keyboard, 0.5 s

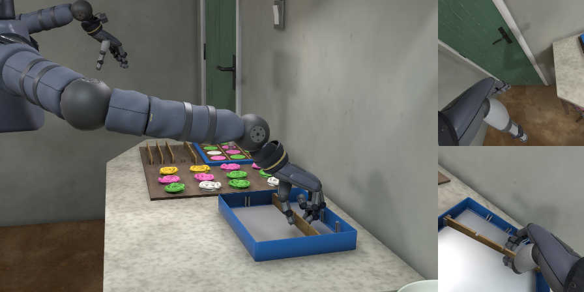R 168 408 1018, 3 100 2, 98 -3 18, 18, tips 15 30 124, 23 63 126, 6 63 125, -10 41 65, -22 40 59. L -390 171 1908, 0 100 0, -68 0 -73, 96, tips 15 12 123, 21 -106 124, 4 -106 125, -13 -107 122, -28 -104 102. Base. Camera 436, 0 24 97, 100 0 0

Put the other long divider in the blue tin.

R> a9 r54 w21 ring 0 -1 1 little 0 0 1
